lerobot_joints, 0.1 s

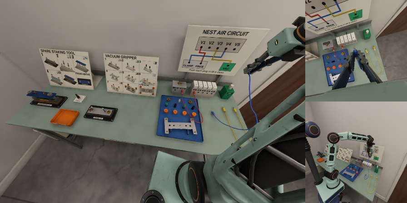R joints -15 8 -44 94 22 63 -45, 520 -159 363, 38 7 -92, 16 -99 -1, 13. Torso joints 381. Base. Camera -9 157 650, 58 18 -79, 30 -95 0
{"j1.pos": -14.6, "j2.pos": 8.1, "j3.pos": -44.2, "j4.pos": 94.4, "j5.pos": 22.2, "j6.pos": 63.2, "j7.pos": -44.5, "grip.pos": 9, "t1.pos": 380.9, "forward.pos": 0.0, "left.pos": 0.0, "turn_left.pos": 0.0}

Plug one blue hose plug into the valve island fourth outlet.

{"j1.pos": -14.6, "j2.pos": 8.0, "j3.pos": -44.1, "j4.pos": 94.6, "j5.pos": 22.2, "j6.pos": 62.9, "j7.pos": -44.6, "grip.pos": 0, "t1.pos": 380.9, "forward.pos": 0.0, "left.pos": 0.0, "turn_left.pos": 0.0}
